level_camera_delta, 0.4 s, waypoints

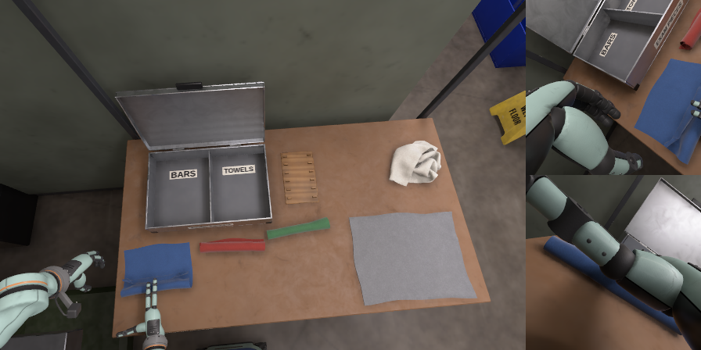R -341 1039 -58, -25 87 43, 0 -44 90, 81, tips 103 3 28, 22 121 81, 4 129 85. L -421 798 24, -5 96 -27, -18 -27 -94, 45, tips 13 -11 105, 18 -68 106, 3 -68 105. Base. Camera 1891, 0 94 35, 100 0 0

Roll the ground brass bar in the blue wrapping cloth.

R499525494500500500500t500500500i500500500m500502498 L500500500500500500501t500500500i500500500m500500500
